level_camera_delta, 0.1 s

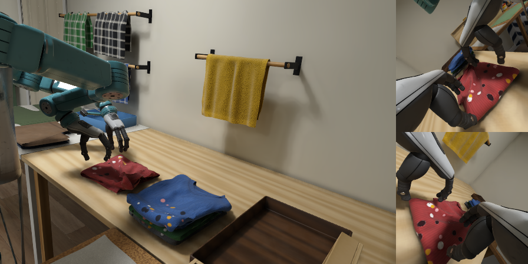R -324 383 894, 18 98 -2, 97 -18 -14, 61, tips 15 9 124, 22 85 125, 4 85 125. L -286 388 1010, 15 98 -14, -70 21 68, 62, tips 15 -9 125, 22 -85 126, 4 -85 125. Base. Camera 462, 2 28 96, 100 -8 0

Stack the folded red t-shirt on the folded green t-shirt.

R489514506499508498500t500500500i500499500m500499500 L500513499500500500501t500500500i500501500m500501500 B500500500
